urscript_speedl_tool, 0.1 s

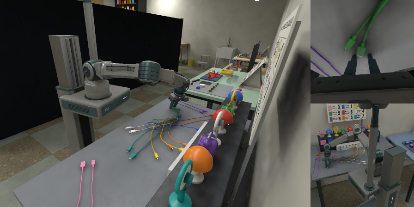R 153 512 1067, -20 94 28, -82 0 -57, 27. Camera 526, 2 42 91, 100 -4 0

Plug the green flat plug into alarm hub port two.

speedl(in_tool([0.041, 0.004, -0.012, -0.05, 0.00, -0.04]), a=5)
rq_move(192)
